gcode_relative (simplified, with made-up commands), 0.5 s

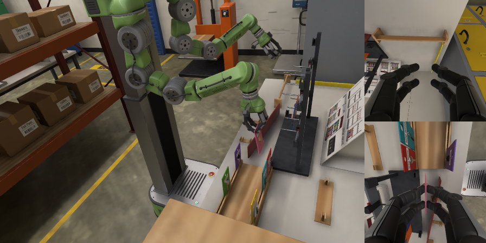R 534 -132 180, 16 -1 -99, -99 0 -16, 0, tips 19 -5 146, 18 7 146, -18 7 146, -18 -6 145. L 482 531 229, 64 0 -77, 0 100 0, 24, tips 19 20 147, 18 -20 147, -18 -20 147, -18 20 147. Base. Camera 761 -995 863, -47 68 -56, 87 46 -17

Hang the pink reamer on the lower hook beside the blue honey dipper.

T1 G91 G1 X29.7 Y109.4 Z-2.9 A0.1 B-7.3 C0.1 S0.0
T2 G91 G1 X0.4 Y0.0 Z-0.2 A0.0 B0.0 C0.0 S24.5
